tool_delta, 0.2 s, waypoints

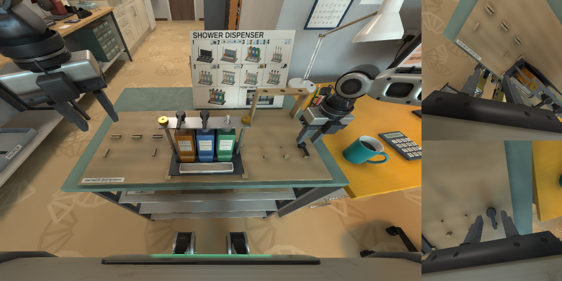R 330 377 300, 0 100 0, 100 0 1, 40. L -245 213 223, 0 100 0, 87 0 49, 50. Base. Head 0 52. Camera 434, 0 79 62, 100 0 0

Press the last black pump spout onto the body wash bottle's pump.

R500500504500500499500 L500500500 B500500500 E501500
